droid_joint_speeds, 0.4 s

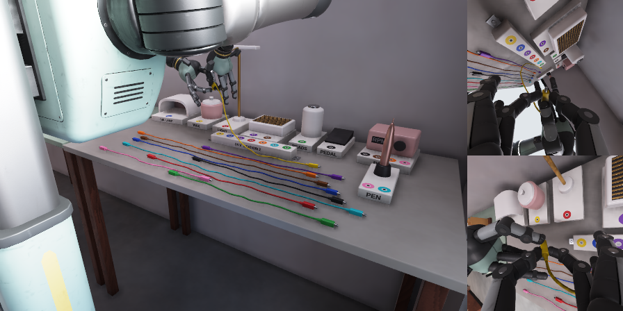R joints 98 13 -94 85 -53 -4 -102, 635 134 995, 34 50 -80, 3 -85 -52, 4, tips 0 -12 143, 23 83 143, 0 10 146, -23 83 143. L joints 93 48 -105 75 -32 55 -76, 647 157 986, 2 -88 -47, 77 -29 57, 10, tips 0 15 144, 23 -78 145, 0 -13 146, -23 -78 145. Torso joints 690. Base. Camera -255 -529 1180, 77 50 -39, 54 -84 -1

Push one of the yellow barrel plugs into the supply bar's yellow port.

[0.00, 0.00, 0.00, 0.00, 0.00, 0.00, 0.00, 1.00, 0.000, 0.000, 0.000, 0.000, 0.000, 0.000, 0.000, 0.000, 0.000, 0.000, 0.000, 0.000, 0.00, 0.00, 0.00, 0.00, 0.00, 0.00, 0.00, 0.69, 0.000, 0.032, 0.000, 0.000, -0.051, -0.031, 0.000, -0.033, 0.000, 0.000, -0.050, -0.030, 0.000, 0.000, 0.000, 0.000]
